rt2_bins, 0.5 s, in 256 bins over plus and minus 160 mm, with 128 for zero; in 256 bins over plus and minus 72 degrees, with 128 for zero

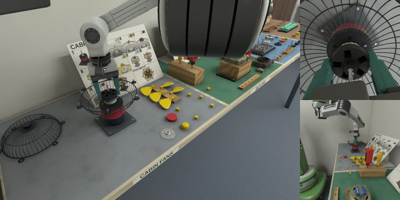R 749 -15 144, 0 0 -100, -34 -94 0, 59. Base. Camera 175 215 531, 65 -48 -59, -63 -78 -7

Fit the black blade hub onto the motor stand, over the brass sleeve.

0 128 128 128 128 128 128 54 128 128 128
